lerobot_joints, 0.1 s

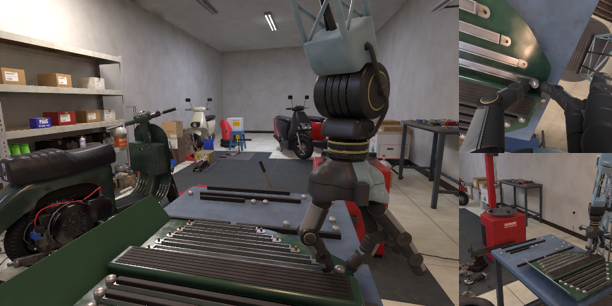R joints -24 83 -11 124 156 28 36, 399 54 876, 0 0 -100, -99 -12 0, 20, tips 0 -24 176, 30 113 166, 0 19 178, -30 110 168. Torso joints 917. Camera 524 501 1142, 14 -97 -18, -99 -13 -2
{"j1.pos": -23.8, "j2.pos": 82.9, "j3.pos": -11.1, "j4.pos": 123.6, "j5.pos": 156.4, "j6.pos": 28.4, "j7.pos": 36.3, "grip.pos": 13, "thumb_x.pos": 0.0, "thumb_y.pos": -23.8, "thumb_z.pos": 176.0, "index_x.pos": 30.3, "index_y.pos": 113.4, "index_z.pos": 166.4, "middle_x.pos": 0.0, "middle_y.pos": 19.4, "middle_z.pos": 178.2, "ring_x.pos": -30.3, "ring_y.pos": 110.4, "ring_z.pos": 168.0, "t1.pos": 917.5}

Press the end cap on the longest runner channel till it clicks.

{"j1.pos": -24.5, "j2.pos": 82.1, "j3.pos": -11.7, "j4.pos": 124.5, "j5.pos": 155.4, "j6.pos": 28.6, "j7.pos": 37.7, "grip.pos": 13, "thumb_x.pos": 0.0, "thumb_y.pos": -24.3, "thumb_z.pos": 176.0, "index_x.pos": 30.3, "index_y.pos": 116.4, "index_z.pos": 164.9, "middle_x.pos": 0.0, "middle_y.pos": 19.6, "middle_z.pos": 178.2, "ring_x.pos": -30.3, "ring_y.pos": 110.3, "ring_z.pos": 168.1, "t1.pos": 917.3}
